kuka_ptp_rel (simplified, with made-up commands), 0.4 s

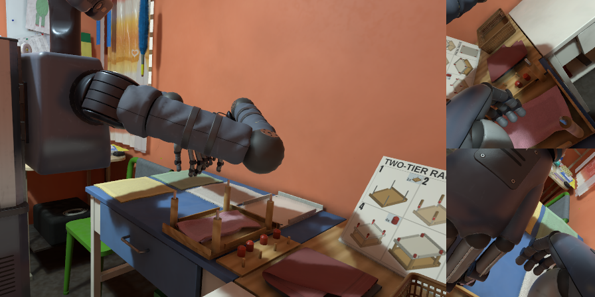R joints 67 49 -63 108 100 -73 -37, 462 -122 184, 0 0 -100, -1 100 0, 50, tips 14 14 124, 21 79 125, 4 79 125, -13 80 122, -28 82 109. L joints 86 15 -89 114 79 -55 12, 353 -124 184, 0 0 -100, -2 100 0, 50, tips 15 -14 124, 21 -79 125, 4 -79 125, -13 -79 121, -28 -82 109. Torso joints 674. Base. Camera -247 -877 432, 70 69 -18, 71 -70 7

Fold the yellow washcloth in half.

R: PTP_REL {A1 1.77, A2 -10.99, A3 -3.59, A4 -1.60, A5 -7.09, A6 2.31, A7 9.68}
R: GRIP(49.8)
L: PTP_REL {A1 -1.24, A2 14.25, A3 0.20, A4 9.09, A5 2.94, A6 0.61, A7 -6.85}
L: GRIP(49.5)
